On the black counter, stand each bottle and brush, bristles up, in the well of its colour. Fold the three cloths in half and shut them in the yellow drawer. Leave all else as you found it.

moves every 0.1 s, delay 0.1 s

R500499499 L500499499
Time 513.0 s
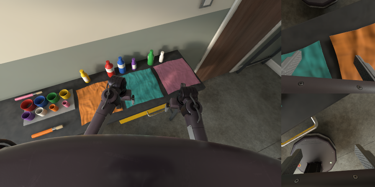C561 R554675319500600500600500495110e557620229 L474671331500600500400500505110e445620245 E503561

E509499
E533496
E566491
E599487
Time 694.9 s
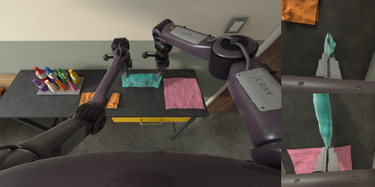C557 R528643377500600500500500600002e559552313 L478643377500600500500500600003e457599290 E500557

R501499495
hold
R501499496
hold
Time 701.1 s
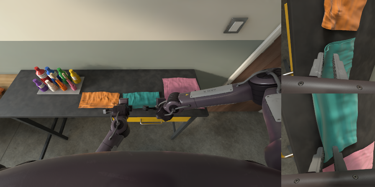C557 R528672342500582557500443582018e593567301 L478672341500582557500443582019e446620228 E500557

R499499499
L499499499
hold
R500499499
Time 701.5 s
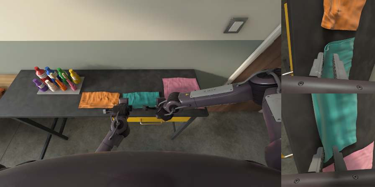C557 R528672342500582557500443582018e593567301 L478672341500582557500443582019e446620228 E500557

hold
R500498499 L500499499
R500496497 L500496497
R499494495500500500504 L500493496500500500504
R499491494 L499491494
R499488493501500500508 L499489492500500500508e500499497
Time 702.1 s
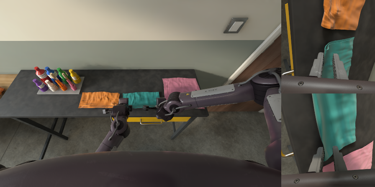C557 R528671341500582557500443582018e594567301 L478671341500582557500443582019e446620227 E500557

R500487493500500499500 L500488493
R500488494497500500510 L500488494497500500510
R499489495491500500500e502496500 L499488495492500500500
R499490496487500500509 L499489496487500500509
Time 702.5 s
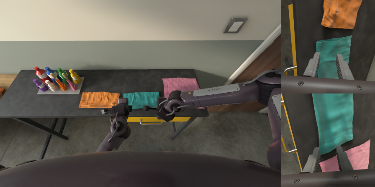C557 R528666338500583556500444583037e596566300 L478666338500583556500444583037e445620227 E500557

R499489497485500500500 L499489497485500500500
R500489498486500499504 L500490498485500500504
R500491498489500499500 L499491498488500500500
R500494497492500500500 L499493497493500500500
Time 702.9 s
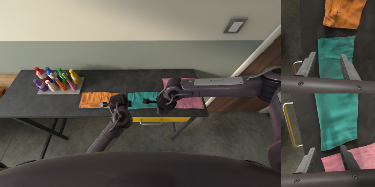C557 R528661337500593538500462593050e596563301 L478662337500593538500462593050e440621241 E500557

L499496497497500500500
L500498498499500500500
hold
R499499499
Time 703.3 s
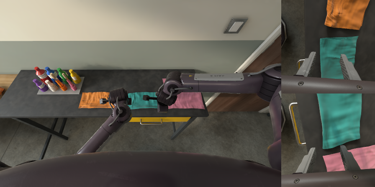C557 R528660336500595531500469595050e595563301 L478660336500595531500469595050e438621246 E500557

hold
hold
L500500499
hold
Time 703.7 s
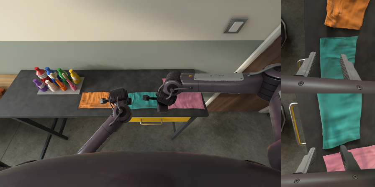C557 R528660336500595531500469595050e595563301 L478660336500595531500469595050e438621246 E500557

hold
hold
B500497500
B500489500
B500478500
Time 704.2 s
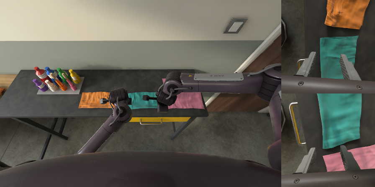C557 R529660336500595531500469595050e596563301 L478660336500595531500469595050e438621246 E500557

B500468499
B500460499
B500452499
B500447500
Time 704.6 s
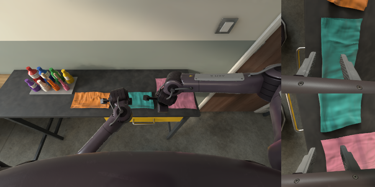C557 R529660336500595531500469595050e594562301 L479660336500595531500469595050e436621246 E500557

B500444500
L500499499 B500442499
B500441499
B500443499
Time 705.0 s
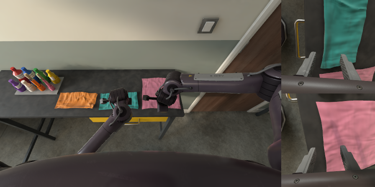C557 R528660336500595531500469595050e592563301 L478660336500595531500469595050e435621246 E500557

B500447499
B500452499
B500458500
B500467500
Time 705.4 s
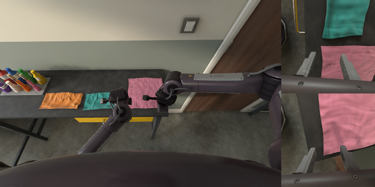C557 R528660336500595531500469595050e592563301 L478660336500595531500469595050e434621246 E500557

B500476500
B500486500
hold
hold
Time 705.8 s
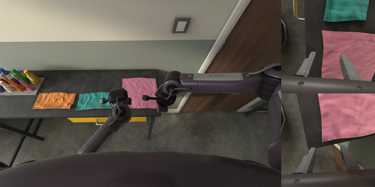C557 R527660336500595531500469595050e593563301 L477660336500595531500469595050e436621246 E500557

hold
hold
hold
hold
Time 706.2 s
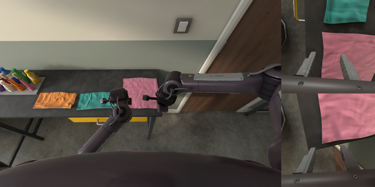C557 R529660336500595531500469595050e596563301 L479660336500595531500469595050e439621246 E500557

hold
hold
hold
R498502508497500500500 L498502509497500500500
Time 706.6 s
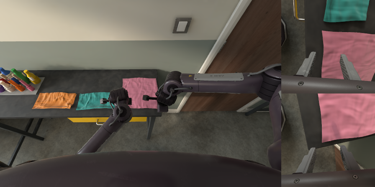C557 R528660336500595531500469595050e595563301 L478660336500595531500469595050e438621246 E500557

R497505520494500500500 L497505520494500500500
R496509533491500500500 L496508532491500500500
R496512541489500500503 L494511541489500500500
R495511542488500500500 L494511543488500500500
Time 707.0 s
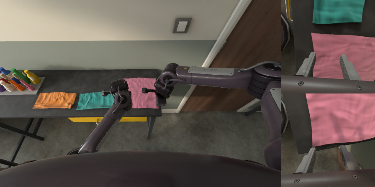C557 R527663348500598521500479598050e590563304 L477663348500598521500479598050e445620254 E500557

R495510539488500499500e451501516 L495510539489499500500
R496510533490500499500e445502514 L495509532490499500500
R497510527492500500500e444503509 L495510526492500500500
R499511519495500500500e449506504 L497510519495500500500
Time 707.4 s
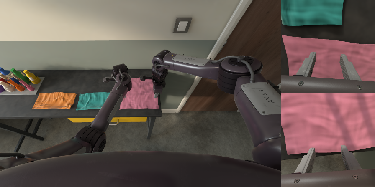C557 R525669363500600503499497600053e570565309 L475668363500600503499497600050e456612273 E500557

R499509511 L499511509498500500500
R500509503 L499510502
R502511499 L500511499
R501510498 L500509499
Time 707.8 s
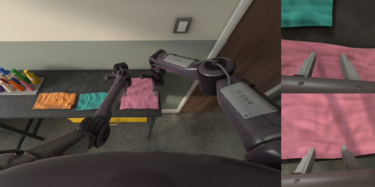C557 R525674368500600500499500600053e557567310 L475674368500600500500500600050e460606281 E500557

R501507498 L499507499
R500504498500500500500 L499504499
R500502498500500500497
hold
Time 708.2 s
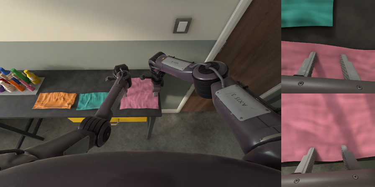C557 R525676369500600500499500600053e553570310 L475676368500600500499500600050e461605282 E500557

hold
R500502498500500500509
hold
hold
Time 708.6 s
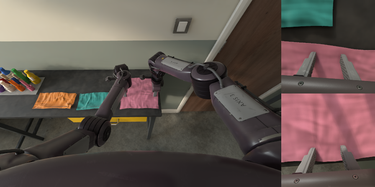C557 R525676369500600500499500600050e552570310 L475676368500600500499500600050e461605282 E500557

R500502497500500500495 L500502499500500500496
hold
hold
hold
L499502498
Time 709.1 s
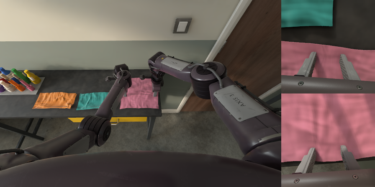C557 R525676369501600500499500600051e552570310 L475676369500600500500500600048e461605283 E500557

hold
hold
R501502498500500501493 L499502498500500500493
hold
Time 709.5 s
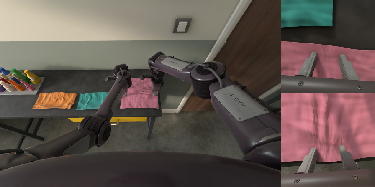C557 R525676369501600500499500600046e552570310 L475676369500600500500500600047e461605282 E500557

R501502497 L499502499500500500497
R501502497500500500493 L499502499500500500492
hold
R501502498500500500497
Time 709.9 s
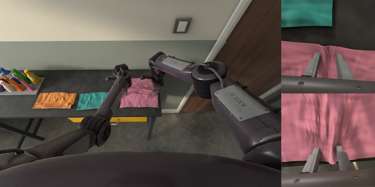C557 R525676369500600500499500600034e553570310 L475676369500600500500500600033e461605283 E500557

hold
R501502497500500500494 L499502498500500500493
hold
hold
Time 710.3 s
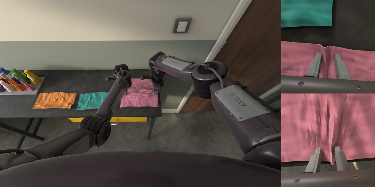C557 R525676369500600500499500600026e553570310 L475676369500600500500500600027e461605282 E500557

hold
R501502497500501500493 L499502498500499500493
hold
L499502498500500500500
hold
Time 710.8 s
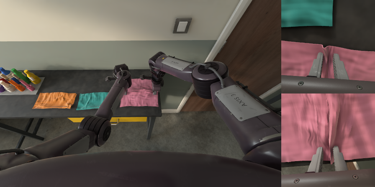C557 R525676369500600500500500600020e553570310 L475676369500600500499500600020e461605282 E500557

R501502498500500500493 L499502498500500500493
hold
hold
R501502497
R501502497500500500493 L499502498500500500493
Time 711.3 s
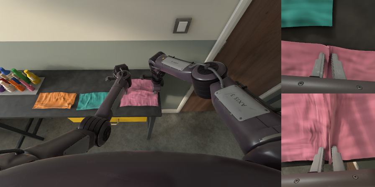C557 R525676369500600500500500600014e553570310 L475676369500600500500500600014e461605282 E500557

R501502497500500500493 L499502498500500500493
hold
hold
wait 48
R500498497 L499497500
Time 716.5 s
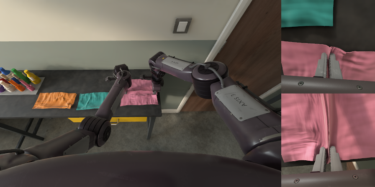C557 R525676369500600500499500600008e553570310 L475676368500600500500500600005e461605282 E500557

R500493497 L499493500
R501486498500500500495 L499486500500500500495
R501480498 L499480499
R501478498 L500478499
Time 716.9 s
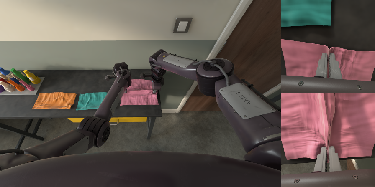C557 R525672368500600500499500600005e556568310 L475672368500600500500500600004e460606281 E500557

R501478499 L500479499
R501479500 L499479501
R500480502 L499480503
R500480503 L499480504
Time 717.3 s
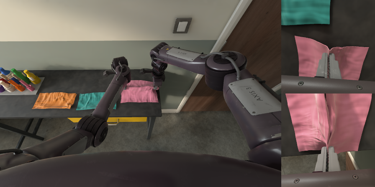C557 R525663369500600500499500600002e560562311 L474663369500600500500500600002e458606282 E500557

R500480504 L499480505
R500480505 L499481505
R500481505 L500481506
R500481506 L500481506
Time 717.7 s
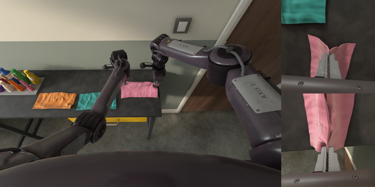C557 R525656372500600500499500600002e560558312 L474656371500600500500500600002e456604284 E500557

R500481507 L499481507
R500482506 L499482507
R500482506 L499482507
R500486504 L500485505
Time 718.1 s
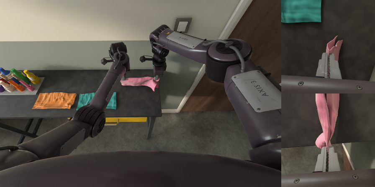C557 R525647376500600500499500600002e557554313 L475647375500600500500500600002e456601288 E500557

R501490501 L500489503
R501494499
hold
hold
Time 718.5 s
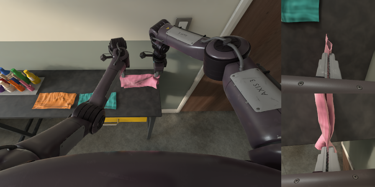C557 R525644378500600500499500600002e555552313 L475644377500600500500500600002e456599291 E500557

hold
hold
hold
R501500495
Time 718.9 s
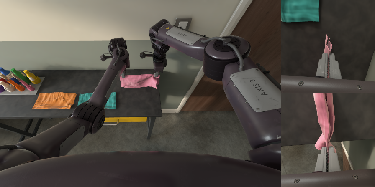C557 R525644378500600500499500600002e555552313 L475644377500600500500500600002e456599291 E500557

R501500494 L500498498
hold
L499499498
R501499497
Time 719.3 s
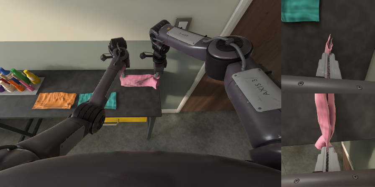C557 R525644377500600500499500600002e556552313 L475644377500600500500500600002e456599291 E500557

hold
hold
hold
hold
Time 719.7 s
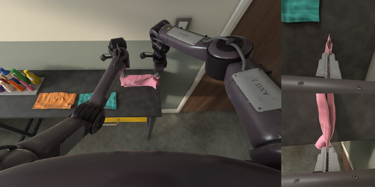C557 R525644377500600500499500600002e557552313 L474644377500600500500500600002e456599290 E500557

hold
hold
hold
hold
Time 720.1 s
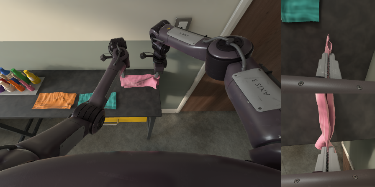C557 R525644377500600500499500600002e557552313 L475644377500600500500500600002e456599290 E500557

R501502494 L500502495
R501505490 L500505491
R501509485 L500509486
R501511482 L500511483
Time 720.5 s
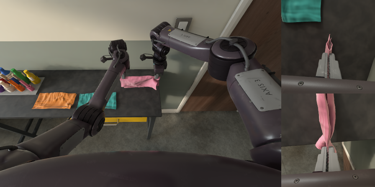C557 R525646375500600500499500600002e559553313 L475646375500600500500500600002e455600289 E500557

R500512481501500500500 L499512482501500500500
R500512482503500500500e516502498 L499512483503500500500
R500512483505500500500e519504497 L499512484506500500500
R500512483507500500500e520505496 L500512484507500500500
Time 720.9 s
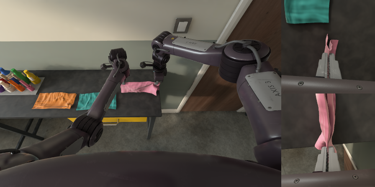C557 R525651369500600502499498600002e567554312 L475651369500600502500498600002e453606282 E500557

R500512483508500500500 L500512484508500500500
R501511484509500500500 L499511484508500500500
R501511484509500500500 L499511483508500500500
R500511484508500500500 L500511484508500500500
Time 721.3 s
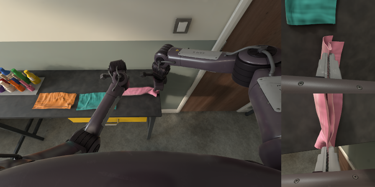C557 R525657361500599516499484599002e577556310 L474657361500599515500485599002e451614271 E500557

R500511484508500500500 L500512484508500501500
R500511484508500500500 L499511485509499501500e502509476
R500511485508500500500 L499511485509499500500e505508474
R501510486508500500500 L500510485508500500500
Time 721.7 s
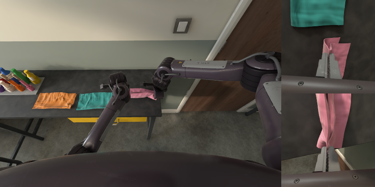C557 R525662355500596527499473596002e584559307 L475662355500596528499472596002e449618259 E500557

R500508487508500500500 L499509487508500500500
R500509487508500500500 L500509488508500500500
R500509487509500500500 L500509488508500500500
R500509487509500500500 L499508488508500500500
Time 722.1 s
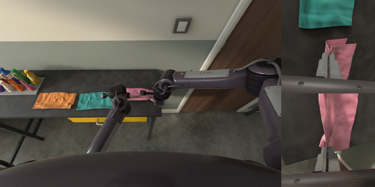C557 R525666350500592539499461592002e587562305 L475666350500592539499461592002e451621246 E500557

R500508487508500500500 L499509487509500501500
R500508488508500500500 L500509487509500501500
R500508488508500500500e499505499 L500508487508500500500
R499509488508500500500e497504500 L499508488508500500500e506497476
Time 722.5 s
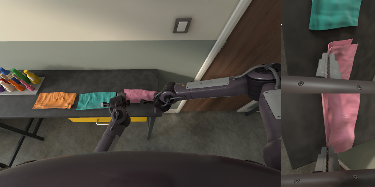C557 R525670345500587550500450587002e589565304 L475670345499586550500450586002e452621233 E500557

R499506490507500500500 L499506491507500500500e505496481
R500504493504500500500 L500504493504500500500e501497489
R500501496502500500500 L500502496502500500500
R500500499
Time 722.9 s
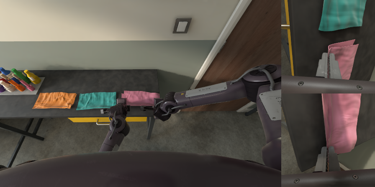C557 R525673341500582557500443582002e588567304 L475673341499582557500443582002e454619225 E500557

hold
hold
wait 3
R499499501 L499500500
R499499502
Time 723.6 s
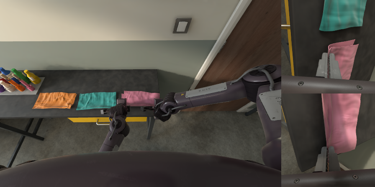C557 R525673341500582557500443582002e588567304 L475673341499582557500443582002e454619224 E500557

hold
L499499499
hold
R499499499500500500516 L499499499500500500516
hold
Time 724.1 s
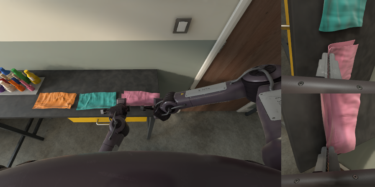C557 R525673342500582557500443582002e588567304 L475673342499582557500443582002e453619224 E500557

R500499499
hold
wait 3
R499498499 L500498499
hold
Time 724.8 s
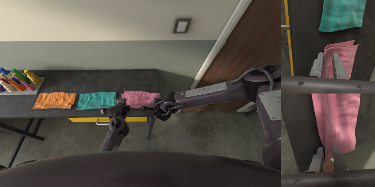C557 R525673342500582557500443582018e588567304 L474673342499582557500443582018e453619224 E500557

R500498499 L500498499
R500498499 L499498499
hold
hold
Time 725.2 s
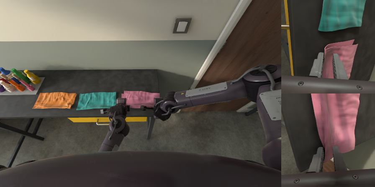C557 R525672342500582557500443582018e589566304 L474672342499582557500443582018e453619224 E500557

hold
R500497498 L500497497
R500494496501500500504 L500494495500500500505
R499490494 L500491494
R499489492500500500508 L500489493500500500509
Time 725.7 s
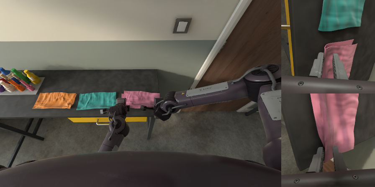C557 R525671341500582558500442582018e589566303 L474671341499582557500443582018e453619224 E500557

R499488493 L499488493
R500488494498500499518 L499488494498500500512
R499489495492500500500 L499489495493500500500
R499489496487500500509 L499489496487500500509
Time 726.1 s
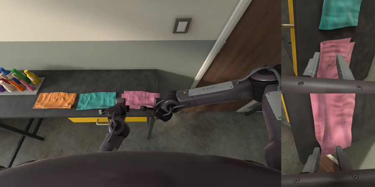C557 R525666339500582557499443582036e592565303 L474666338499583556500444583037e451619223 E500557

R500489497485500500500 L500489497485500500500
R500489497485500499504 L500489497485500500504
R500491497488500499500 L500491497488500499500
R499493497492500500500e496493504 L499493497491500499500
